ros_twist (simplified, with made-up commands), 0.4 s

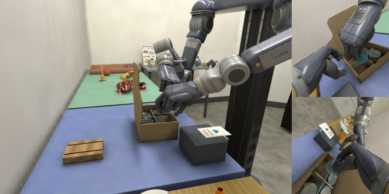R 481 31 141, 27 3 -96, 17 98 7, 0, tips 15 41 124, 23 54 125, 6 51 125, -11 43 55, -22 42 51. L 516 88 134, 6 -38 -92, -79 54 -28, 36, tips 15 -21 124, 23 -72 125, 6 -72 125, -10 -40 66, -22 -39 60. Base. Camera 868 531 374, -48 -82 -32, -86 51 -1

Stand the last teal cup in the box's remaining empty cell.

right_twist: {linear: {x: 0.002, y: -0.010, z: -0.063}, angular: {x: -0.11, y: 0.08, z: 0.00}}
right_gripper: {position: 0.000}
right_thumb: {thumb_x: 0.000, thumb_y: 0.000, thumb_z: 0.000}
right_index: {index_x: 0.000, index_y: 0.000, index_z: 0.000}
right_middle: {middle_x: 0.000, middle_y: 0.000, middle_z: 0.000}
right_ring: {ring_x: 0.000, ring_y: 0.000, ring_z: 0.000}
right_little: {little_x: 0.000, little_y: 0.000, little_z: 0.000}
left_twist: {linear: {x: 0.000, y: 0.000, z: 0.000}, angular: {x: 0.00, y: 0.00, z: 0.00}}
left_gripper: {position: 0.036}
left_thumb: {thumb_x: 0.000, thumb_y: 0.000, thumb_z: 0.000}
left_index: {index_x: 0.000, index_y: 0.000, index_z: 0.000}
left_middle: {middle_x: 0.000, middle_y: 0.000, middle_z: 0.000}
left_ring: {ring_x: 0.000, ring_y: 0.000, ring_z: 0.000}
left_little: {little_x: 0.000, little_y: 0.000, little_z: 0.000}
cmd_vel: {linear: {x: 0.000, y: 0.000}, angular: {z: 0.000}}
